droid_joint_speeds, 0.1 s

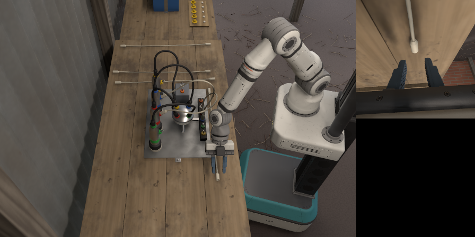R joints -43 36 119 77 33 46, 358 433 906, -17 56 -81, -96 -28 0, 32. Torso joints 531. Base. Camera 332 1122 2057, 18 -61 -77, -96 -28 0

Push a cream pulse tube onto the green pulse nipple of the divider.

[-0.01, 0.24, -0.08, 0.24, -0.04, -0.27, 0.71, -0.001, 0.000, 0.000, 0.00]
